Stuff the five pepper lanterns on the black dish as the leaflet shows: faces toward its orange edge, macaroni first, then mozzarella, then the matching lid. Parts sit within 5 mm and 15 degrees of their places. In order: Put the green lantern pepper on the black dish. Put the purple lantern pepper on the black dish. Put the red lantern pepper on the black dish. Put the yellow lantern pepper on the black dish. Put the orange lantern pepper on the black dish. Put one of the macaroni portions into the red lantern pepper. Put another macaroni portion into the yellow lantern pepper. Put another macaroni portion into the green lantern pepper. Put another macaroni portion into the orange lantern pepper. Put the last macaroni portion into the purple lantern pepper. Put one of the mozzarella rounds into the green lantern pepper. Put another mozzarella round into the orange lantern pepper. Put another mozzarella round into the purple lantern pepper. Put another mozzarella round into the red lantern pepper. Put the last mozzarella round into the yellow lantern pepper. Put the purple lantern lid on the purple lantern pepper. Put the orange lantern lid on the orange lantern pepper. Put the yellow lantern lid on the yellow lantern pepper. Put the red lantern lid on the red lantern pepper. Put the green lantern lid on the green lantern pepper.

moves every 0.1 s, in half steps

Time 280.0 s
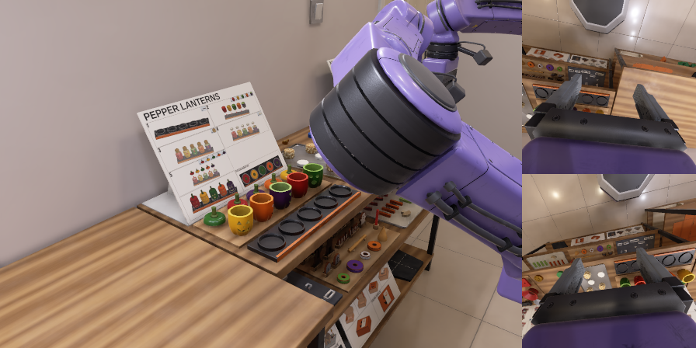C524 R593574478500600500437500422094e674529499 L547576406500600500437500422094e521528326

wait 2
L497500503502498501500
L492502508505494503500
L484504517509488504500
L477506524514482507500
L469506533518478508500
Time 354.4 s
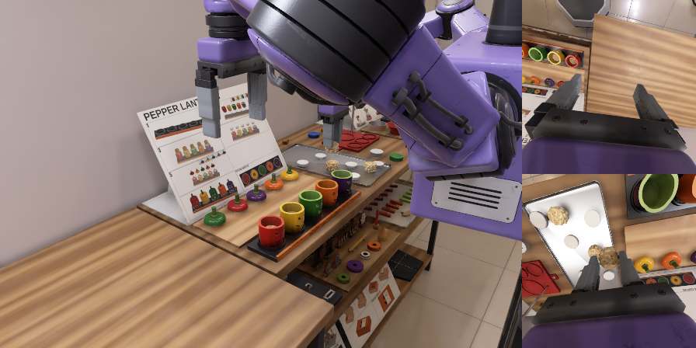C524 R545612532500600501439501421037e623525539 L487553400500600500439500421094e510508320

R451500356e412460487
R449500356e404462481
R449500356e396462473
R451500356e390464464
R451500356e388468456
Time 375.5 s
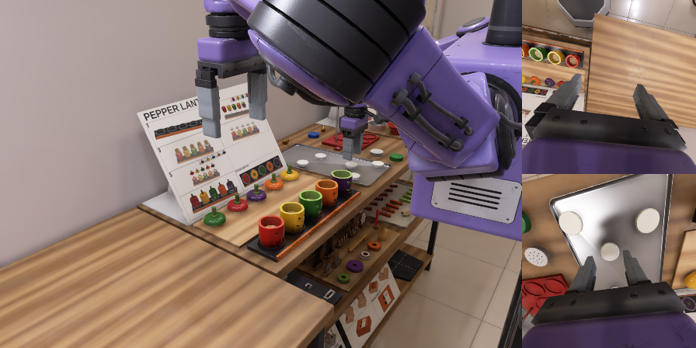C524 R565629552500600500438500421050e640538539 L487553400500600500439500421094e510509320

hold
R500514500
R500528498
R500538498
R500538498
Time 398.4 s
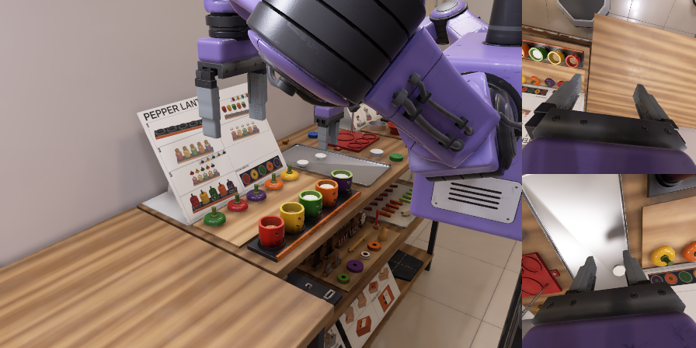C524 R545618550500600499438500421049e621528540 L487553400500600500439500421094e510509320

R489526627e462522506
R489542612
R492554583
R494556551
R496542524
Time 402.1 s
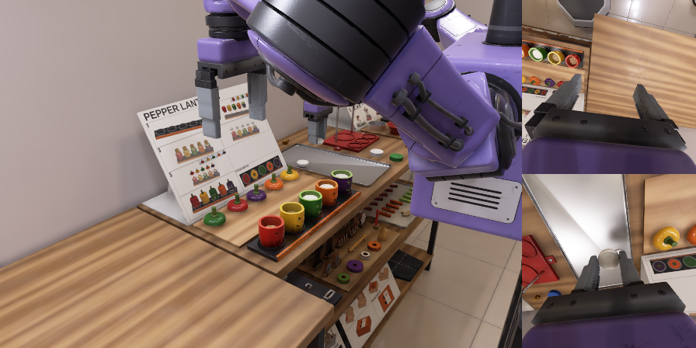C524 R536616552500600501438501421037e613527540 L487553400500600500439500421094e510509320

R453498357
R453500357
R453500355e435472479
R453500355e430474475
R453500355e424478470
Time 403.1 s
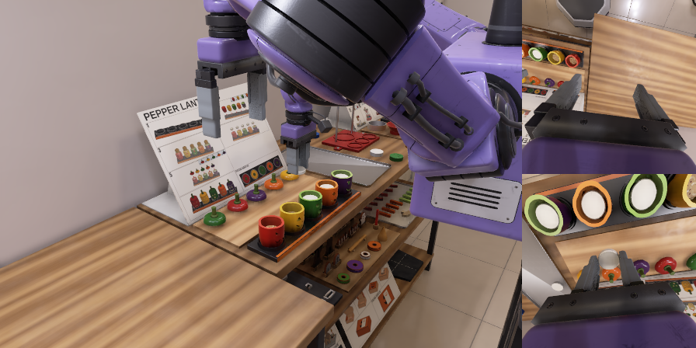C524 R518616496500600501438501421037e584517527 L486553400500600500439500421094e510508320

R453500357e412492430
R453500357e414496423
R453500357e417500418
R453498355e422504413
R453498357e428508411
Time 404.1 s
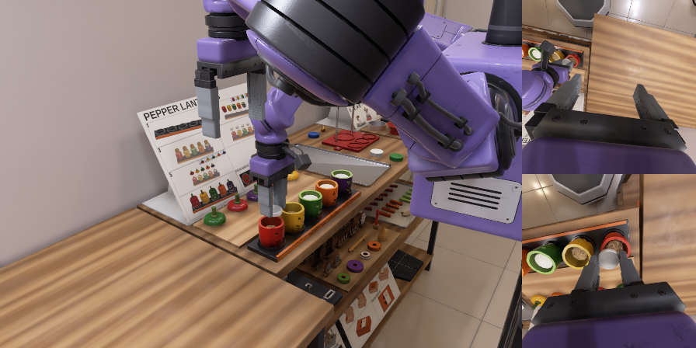C524 R501616444500600500438501421037e555519494 L486553400500600500439500421094e510508320

hold
R496500493
hold
R500500500
hold
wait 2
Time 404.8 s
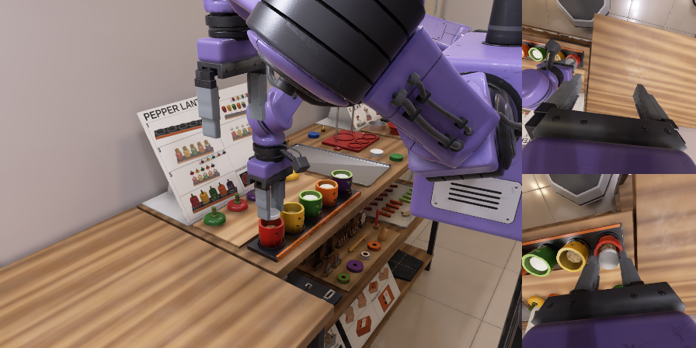C524 R500616442500600500438500421037e553520492 L486553400500600500439500421094e510509320

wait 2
R500514502
R500526502
R500532502
R500526500
hold
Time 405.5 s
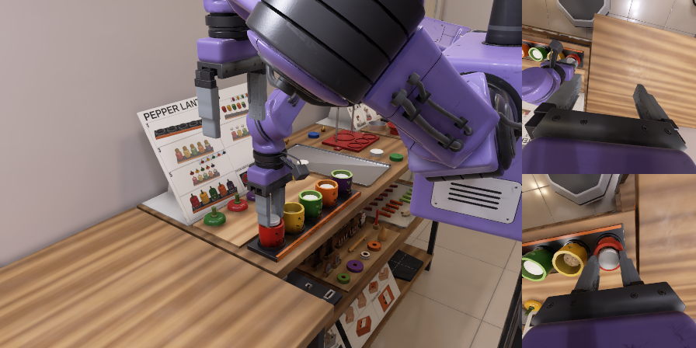C524 R500620442500600500438500421037e552522491 L486553400500600500439500421094e510509320

R500506500500500500512
hold
hold
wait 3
R503490514
R508480531500502500500
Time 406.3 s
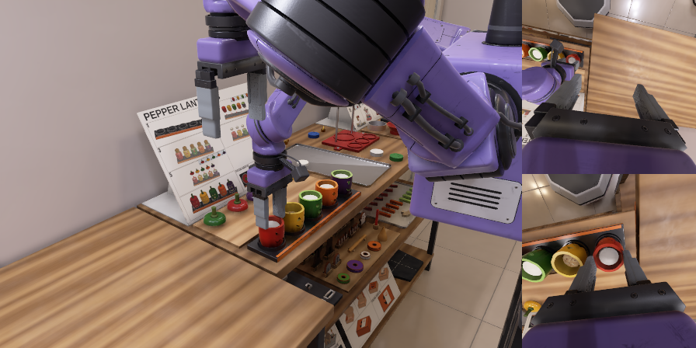C524 R500621442500600500438500421049e552522491 L486553400500600500439500421094e510509320

R515480566500504500500e528480553
R523486599500506500500e542478576
R530494626500508500500e551482588
R534498640500510500500e559484592
R535500644500510500500e564488589
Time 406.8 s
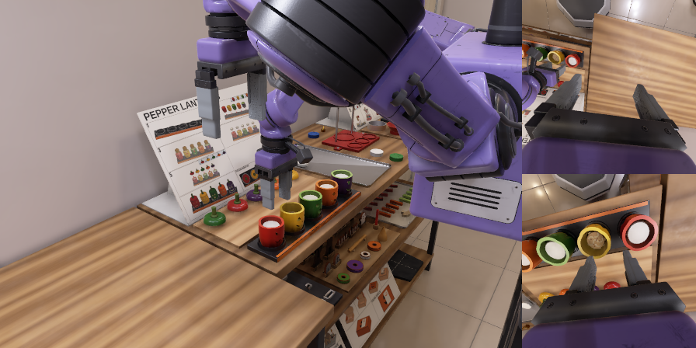C524 R504618461500600500435500424049e560518504 L486553400500600500439500421094e510509320

R535500644500510500500e567494586
R535500644500508500500e570498581
R535500644500508500500e573502576
R535500644501508498500e574506570
R537502643501508498500
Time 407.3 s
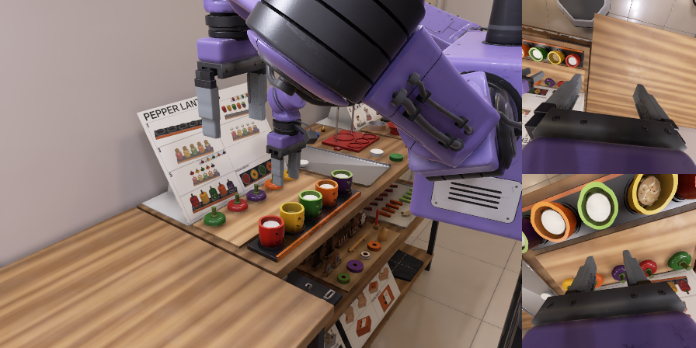C524 R511618489499600499431499428049e574518521 L486553400500600500439500421094e510509320

R535500644501510498500
R535500644500510500500e574514553
R533500644500510500500e570518548
R535500644500508500500e569522544
R535500646502508500500e563522537
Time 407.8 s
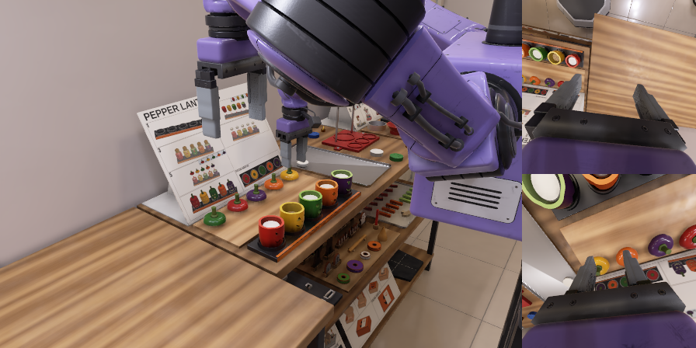C524 R517618518500600499426499432049e588520532 L487553400500600500439500421094e510509320

R535500644502508500500e555524531
R535500644502508500500e550524526
R534504642502510500500e541528523
R532520634502510500500e527532518
R530540618500510500500e514540515
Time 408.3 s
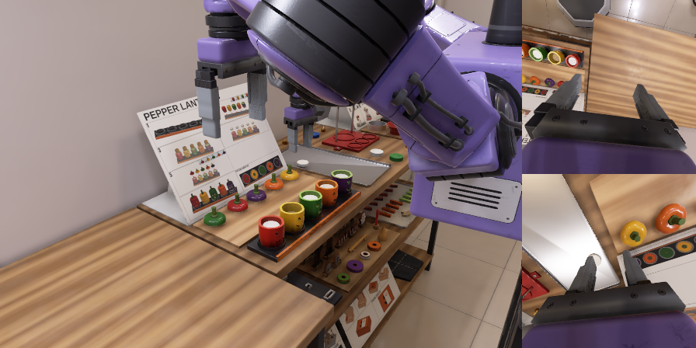C524 R524618546500600500423500437049e598526537 L487553400500600500439500421094e510509320

R521558583500508500500e499544511
R513562550500506500500
R505548519502504500500
hold
hold
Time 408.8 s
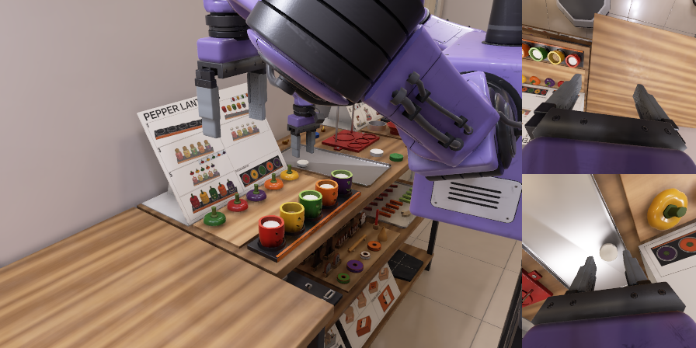C524 R526628557500600500420500440049e597532538 L486553400500600500439500421094e510509320

R500502500
hold
hold
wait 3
R500512500
R500524502
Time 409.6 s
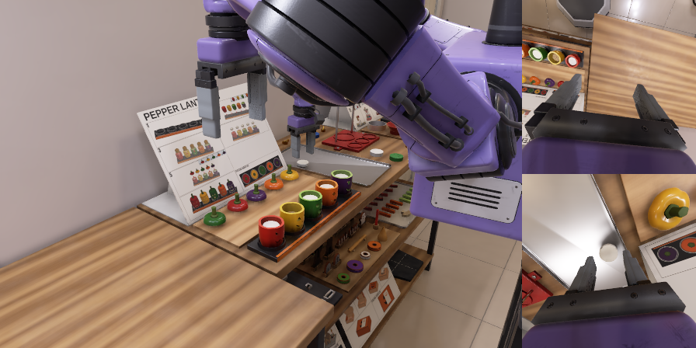C524 R526629557500600500420500440049e597532538 L487553400500600500439500421094e510509320

R500536502
R500536502
R500528502
R499518502
hold
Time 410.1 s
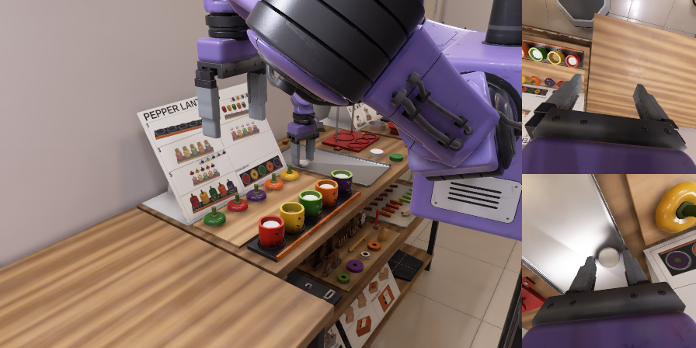C524 R526635557500600500420500440049e595535538 L486553400500600500439500421094e510509320

R500504500
hold
R500500500500500500485
hold
hold
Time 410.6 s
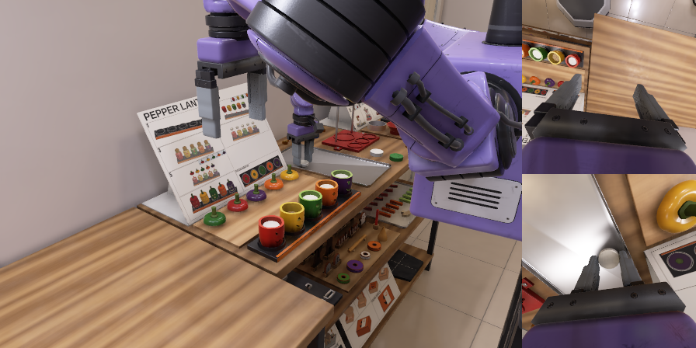C524 R526636557500600500420500440037e595536538 L487553400500600500439500421094e510509320

hold
R500500500500500500496
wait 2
R500478500
R500452498
R500414494e532460502
R499394480
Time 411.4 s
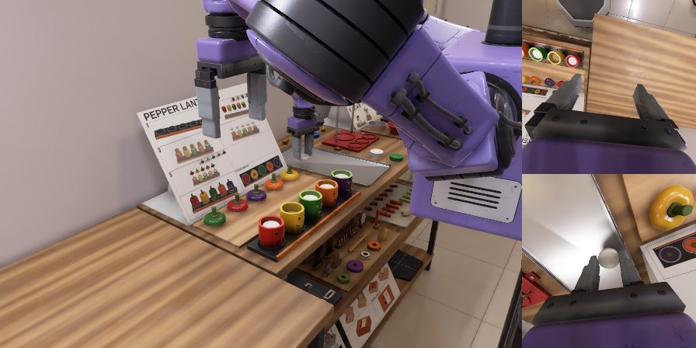C524 R526628557500600500420500440037e596532538 L486553400500600500439500421094e510509320

R492400446
R487424408
R483456376e494454485
R478480359e481462482
R479494353e468470479
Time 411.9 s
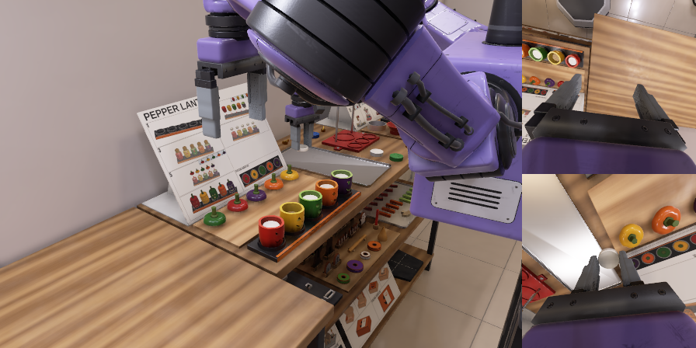C524 R523616538500600501420500440037e599523536 L486553400500600500439500421094e510508320

R478498349e456470474
R480500348e449470470
R480500348e443470463
R478500349e438472458
R478500351e432474451
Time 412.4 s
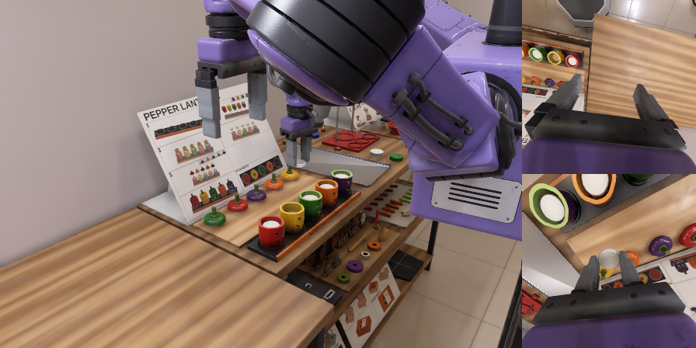C524 R519616508500600501420501440037e588517530 L487553400500600500439500421094e510509320

R478498351e428476444
R478500351e426480438
R480500348e427482432
R480500348e428486428
R478498351e429490423
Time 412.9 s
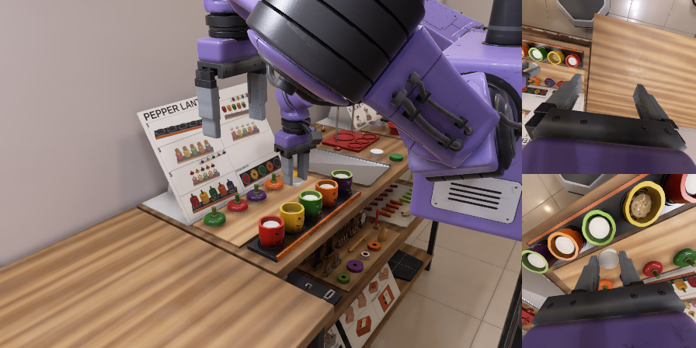C524 R515616479500600501420501440037e574512517 L486553400500600500439500421094e510509320

R480500358e435494422
R483500378e445498429
R488500404e459500444
R493500440
hold
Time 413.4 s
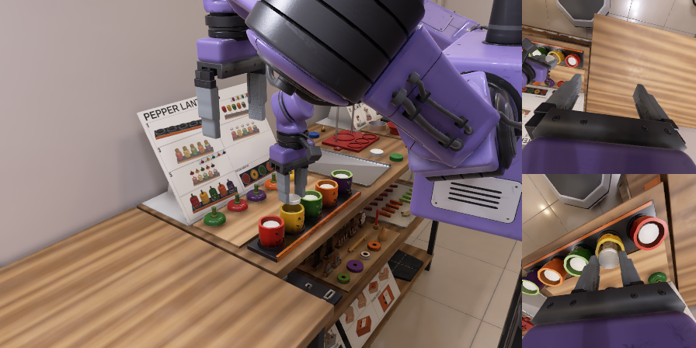C524 R512616458500600501420501440037e563512504 L486553400500600500439500421094e510508320

hold
hold
hold
hold
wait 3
R500514502
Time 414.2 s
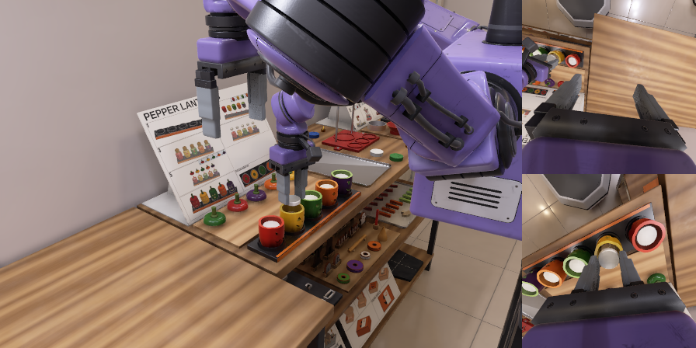C524 R512616457500600500420500440037e562512503 L486553400500600500439500421094e510508320

R500526502
R500532502
R498526500
R500516500
R500508500500500502512
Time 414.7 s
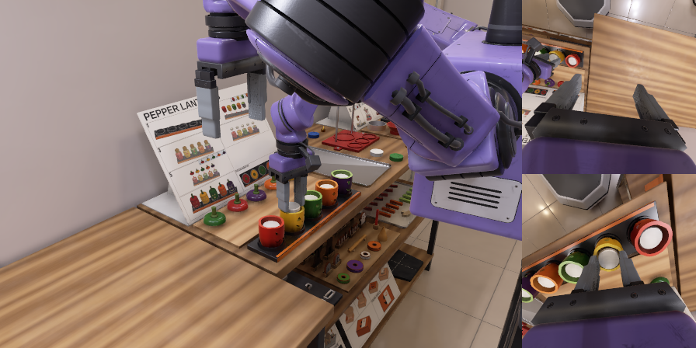C524 R512621458500600500420500440037e561514503 L486553400500600500439500421094e510508320

hold
hold
hold
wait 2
R497490505500504500500
R493482514500510500500
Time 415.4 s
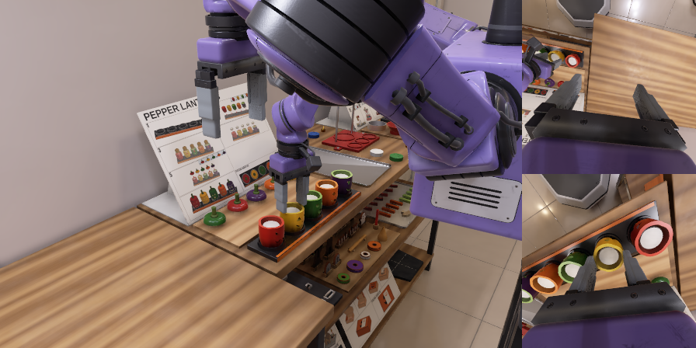C524 R512620458500600500420500441049e561514502 L486553400500600500439500421094e510508320

R482480536500522500500
R471486557500534500481e514502521
R458494577500542500500
R451498591500546500500
R448500596500548500500
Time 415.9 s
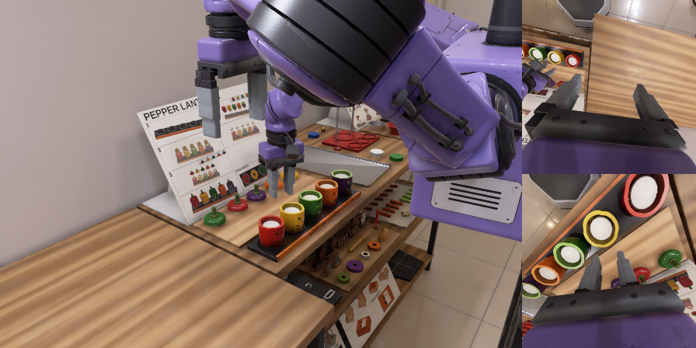C524 R505618470500600500408500462030e563514506 L487553400500600500439500421094e510509320

R447500598500548500500e504520524
R449500598500548500500
R447500598500548500500
R450502595500548500500
R454504586500546500500
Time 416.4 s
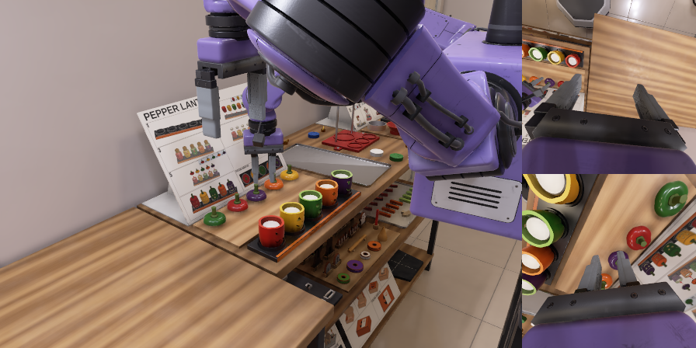C524 R495618489500600500400500494030e563518509 L487553400500600500439500421094e510508320

R464508569500540500500
R474510550500534502500e493524504
R483508531500522502500
hold
hold
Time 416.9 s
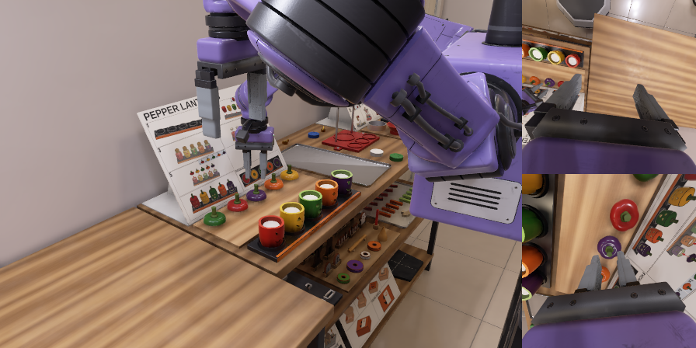C524 R490620498500600500401500512030e562522510 L486553400500600500439500421094e510509320

hold
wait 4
R500518500
R500536502
R500552502
R500554502500502500500
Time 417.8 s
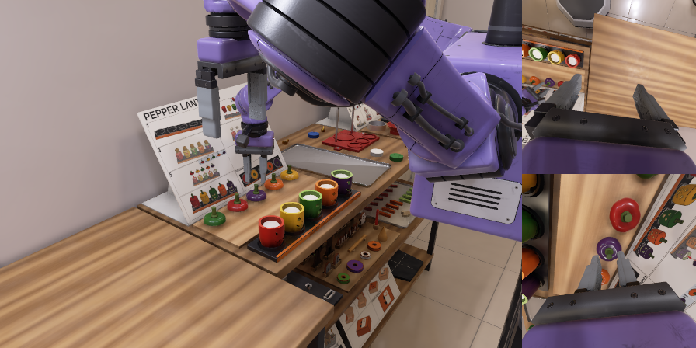C524 R490624498500600500401500512030e561525510 L487553400500600500439500421094e510509320

R500542502
R500528502
hold
hold
hold
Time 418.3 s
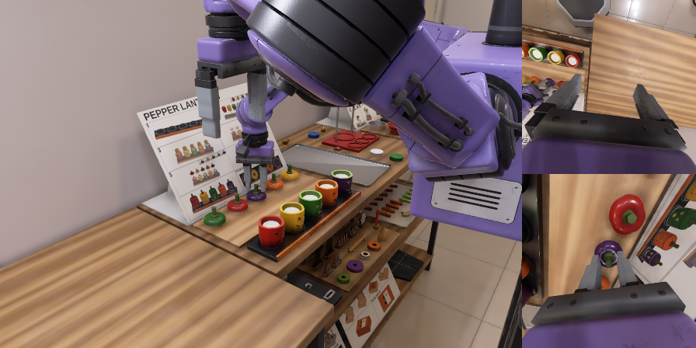C524 R490629498500600500401500513030e559528509 L487553400500600500439500421094e510509320

R500502498500500500478
hold
hold
R502500500
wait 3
R500496500500494500500
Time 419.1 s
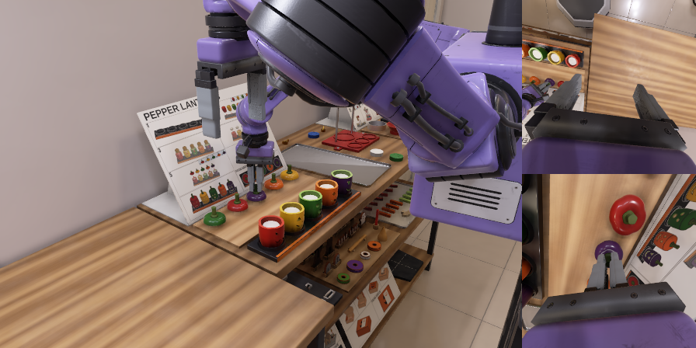C524 R490630498500600500401500513010e559528509 L486553400500600500439500421094e510509320

R500492500500488500500
R500484500500474500500
R500478500500462500500e510498514
R500472500500452500500e513498517
R500470502500448500500e513498517
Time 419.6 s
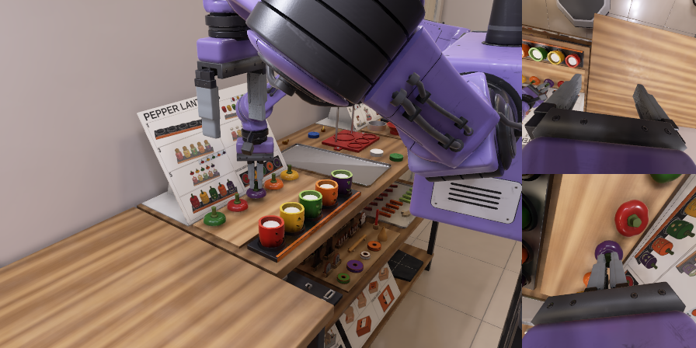C524 R490627498500600500400500495010e560527511 L486553400500600500439500421094e510509320

R500466502500448500500e512494515
R500460500500448500500e512492514
R502454501500448500500e516486514
R504452499500448500500e518484514
R511452501500448500500e521482517
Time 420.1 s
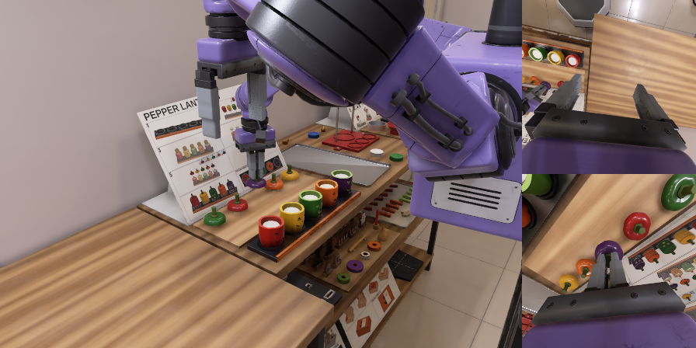C524 R490619498500600500408500461010e564525514 L486553400500600500439500421094e510509320

R515452500500448500500e523480519
R523456502500448500500e529480524
R530462503500446500500e532484527
R540474504500446500500e537488532
R547484505500446500500e539490533
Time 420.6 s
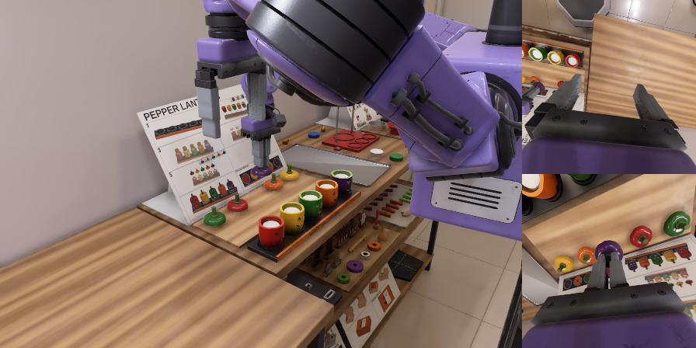C524 R495611498499600500428499430010e569522519 L486553400500600500439500421094e510509320

R551492506502448500500e539494533
R550498504500448498500
R550500504500448498500
R551500506500448498500
R551500506500448500500
